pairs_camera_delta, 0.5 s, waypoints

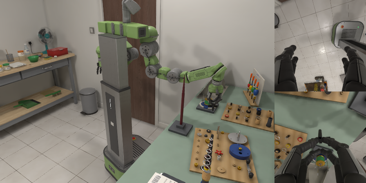R 531 74 1417, 5 84 53, -98 -5 18, 2, tips 18 -8 146, 18 10 146, -18 6 146, -18 -4 146. L -359 -175 2100, 3 91 41, 63 30 -71, 126, tips 18 74 147, 18 -74 147, -18 -74 147, -18 74 147. Base. Camera 820, -3 -91 -41

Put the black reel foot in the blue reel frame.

R: position x=+58 y=-117 z=+147 rotation rx=+0.5 ry=+20.0 rz=+9.2 grip=-2 thumb thumb_x=+0 thumb_y=+14 thumb_z=-7 index index_x=+0 index_y=-21 index_z=-10 middle middle_x=+0 middle_y=-18 middle_z=-9 ring ring_x=+0 ring_y=+18 ring_z=-10 | L: position x=+1 y=+0 z=+1 | base forward=+0 left=+0 turn_left=+0.0
